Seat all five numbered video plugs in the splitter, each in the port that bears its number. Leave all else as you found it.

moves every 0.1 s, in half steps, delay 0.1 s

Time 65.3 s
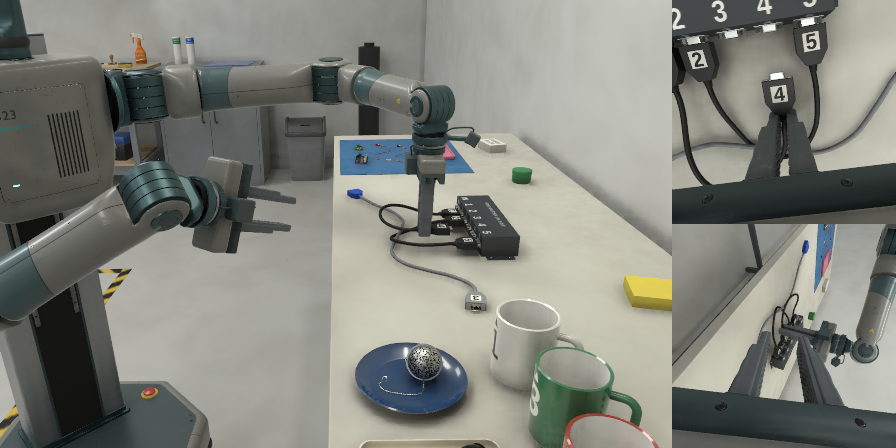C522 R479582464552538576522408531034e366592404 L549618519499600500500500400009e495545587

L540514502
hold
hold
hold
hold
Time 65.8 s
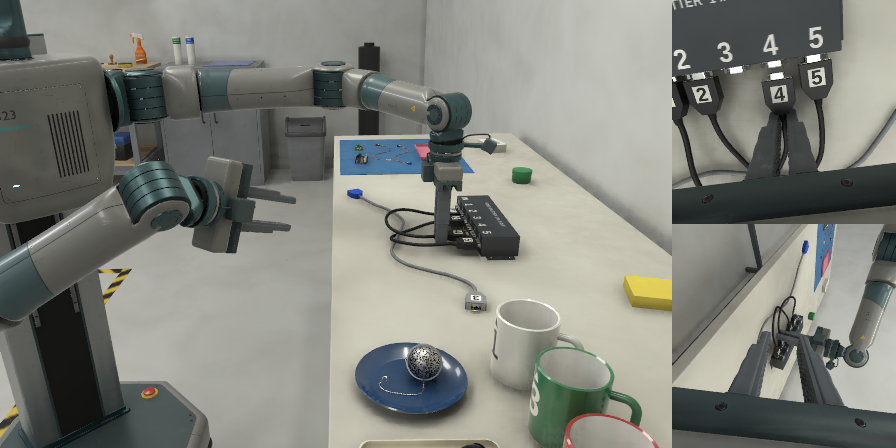C522 R478582464552538576522407531034e366592404 L553619520500600500500500400009e496546584

L500496500500498500500
L503496500
L504496501
L506496499
L507496501
L510496500
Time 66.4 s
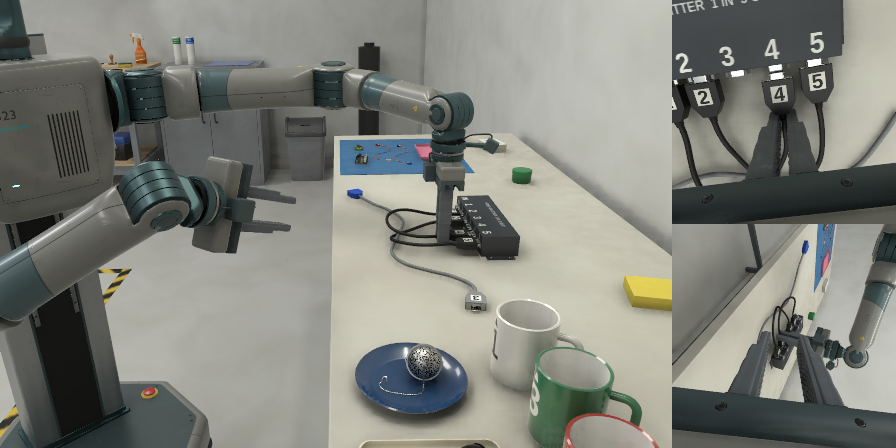C522 R478582464552538576522407531034e366592404 L554619520499600500501500400008e496546582

L513496500
L516498500
L518498500
L520498501
L518498500
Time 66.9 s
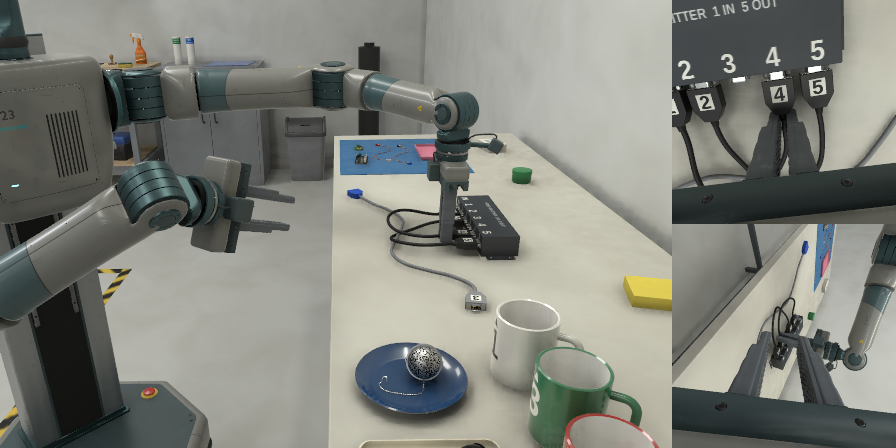C522 R478581464552538576521407531034e367592404 L556619519498600500501500400008e496546579

L517498501
L514498501
L509498502
L502498501
L494498501
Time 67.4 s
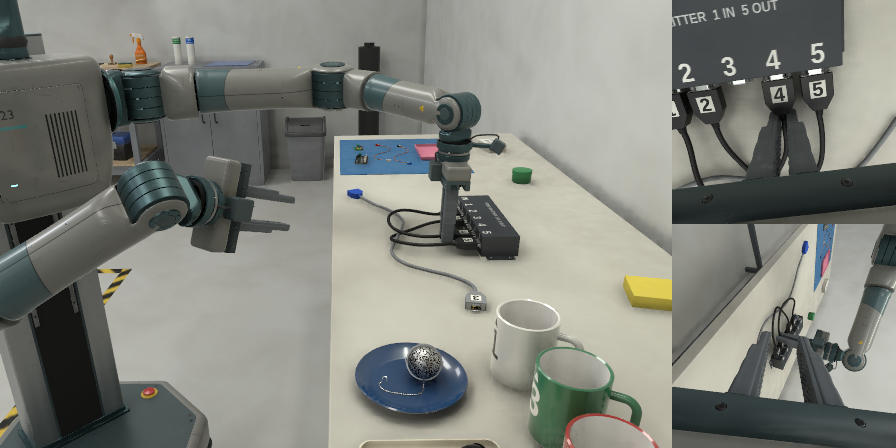C522 R478582464552538576522407531034e367592404 L556619520498600500501500400008e496546580

L494496501
L494496501
hold
hold
hold
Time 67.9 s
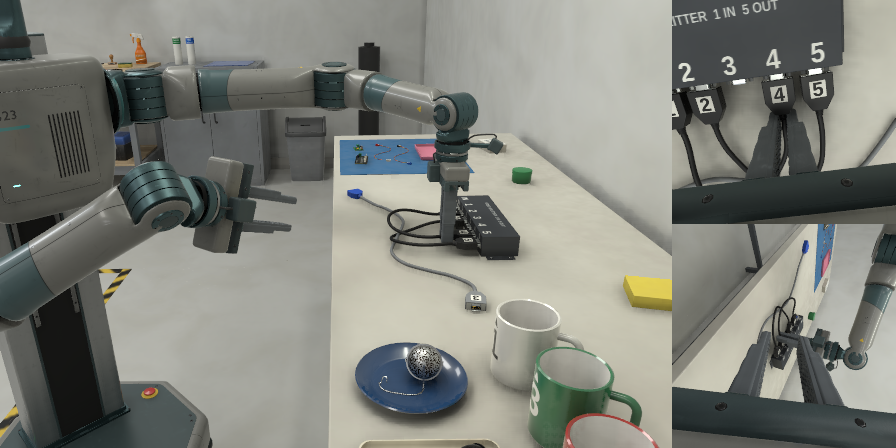C522 R479582464552538576522407531034e366592404 L556619520500600500501500400009e496546581

R497498500 L494496501501500498510
L494496501500500500508
hold
hold
R497498500 L497490500
